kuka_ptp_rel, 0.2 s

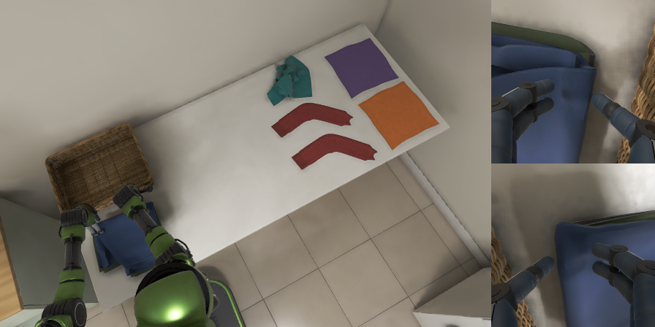R joints -18 18 62 -11 -52 -157, 571 -68 82, -17 0 -98, -98 -1 17, 42, tips 0 -30 146, 12 29 147, -12 29 146. L joints -11 15 67 -7 -52 -165, 570 131 82, -18 0 -98, 98 1 -18, 42, tips 0 30 146, 12 -29 146, -12 -29 147. Torso joints 814. Base. Camera 22 -370 1560, 34 -12 -93, -40 -91 -3

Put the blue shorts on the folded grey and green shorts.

R: PTP_REL {A1 -0.50, A2 -2.53, A3 5.24, A4 -1.51, A5 0.12, A6 0.83}
R: GRIP(42.0)
L: PTP_REL {A1 -0.36, A2 -2.40, A3 4.95, A4 -0.93, A5 0.17, A6 0.59}
L: GRIP(42.1)
